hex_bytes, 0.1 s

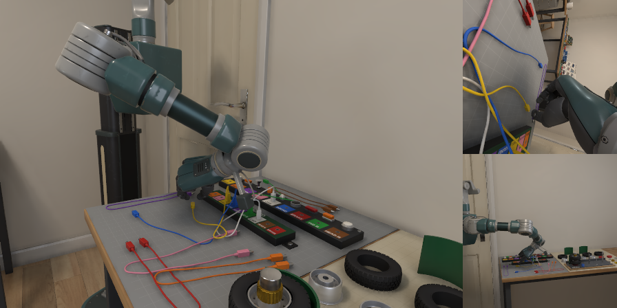R -84 253 664, -13 69 71, -98 0 -17, 6, tips 15 31 125, 15 62 126, 6 43 74, -10 40 66, -22 39 59. Base. Camera 293, 1 21 98, 100 -3 0

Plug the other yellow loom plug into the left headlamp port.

7EF806813829802827EFA800800800800800800800800800800800800800800800800800800
